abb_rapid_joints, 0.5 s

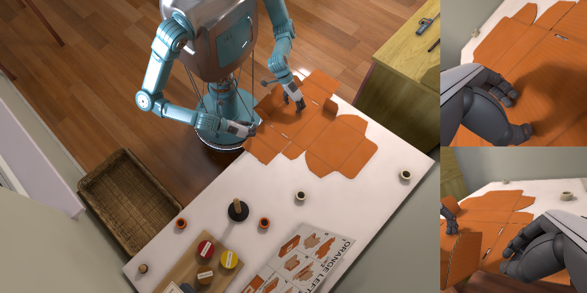R joints -7 38 -2 119 66 -46 26, 412 -193 853, 1 75 -66, 100 0 1, 5, tips 15 37 124, 21 56 125, 4 57 125. L joints 32 6 -53 105 -7 -93 52, 460 18 817, 0 2 -100, -100 0 0, 43, tips 15 -23 123, 21 -84 125, 4 -77 124. Torso joints 294. Base. Camera 863 -659 2021, -37 23 -90, 70 71 -11
T_ROB_R: MoveAbsJ [-6.5,37.9,-2.2,119.4,66.4,-46.2,26.1], vmax, fine, tool0;
T_ROB_R: g_MoveTo 4.5;
T_ROB_R: Set_thumb [15.2,37.0,124.3];
T_ROB_R: Set_index [21.2,56.4,125.4];
T_ROB_R: Set_middle [4.1,56.6,125.2];
T_ROB_L: MoveAbsJ [32.4,6.5,-52.5,104.9,-6.9,-93.0,51.6], vmax, fine, tool0;
T_ROB_L: g_MoveTo 42.5;
T_ROB_L: Set_thumb [15.4,-23.0,123.4];
T_ROB_L: Set_index [20.9,-83.7,125.1];
T_ROB_L: Set_middle [4.2,-77.4,124.4];
Set_torso [293.6];
Set_base [0.0,0.0,0.0];

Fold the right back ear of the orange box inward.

T_ROB_R: MoveAbsJ [25.7,32.5,-13.5,86.8,73.0,-52.2,15.5], vmax, fine, tool0;
T_ROB_R: g_MoveTo 4.9;
T_ROB_R: Set_thumb [15.5,37.6,124.4];
T_ROB_R: Set_index [20.9,56.2,125.3];
T_ROB_R: Set_middle [4.1,56.4,124.9];
T_ROB_L: MoveAbsJ [32.0,6.5,-52.6,103.9,-6.1,-92.9,51.4], vmax, fine, tool0;
T_ROB_L: g_MoveTo 49.8;
T_ROB_L: Set_thumb [15.4,-15.0,124.3];
T_ROB_L: Set_index [21.0,-79.4,125.1];
T_ROB_L: Set_middle [4.2,-80.3,124.7];
